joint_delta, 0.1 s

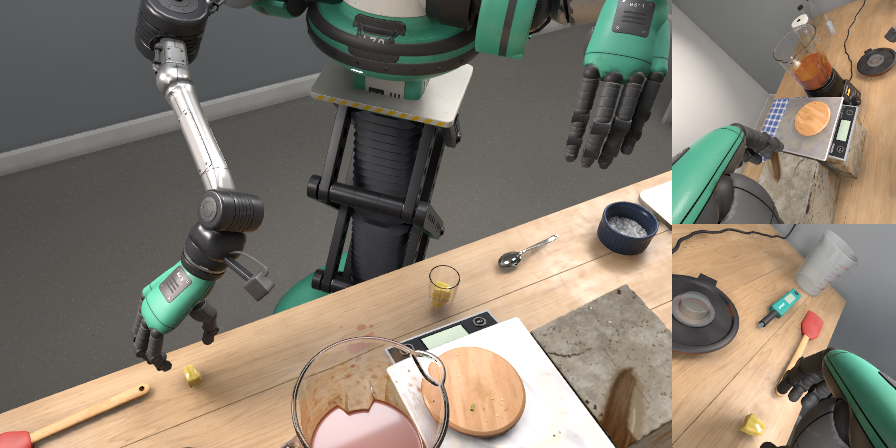R joints 99 10 -114 60 -112 72 -86, 652 -84 82, 0 0 -100, 81 -58 0, 49, tips 15 15 124, 21 79 125, 4 79 125, -12 80 122, -27 82 109. L joints 18 110 20 116 106 -79 31, 393 332 395, 0 0 -100, -100 0 0, 96, tips 15 12 123, 21 -106 124, 4 -106 125, -13 -107 122, -28 -104 102. Torso joints 321. Camera 1017 274 822, -64 -24 -73, -35 94 0

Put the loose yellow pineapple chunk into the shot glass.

R490496496493496493503490t500505500i500495500m500495500r500495500l500496500 L499500500500500500500500
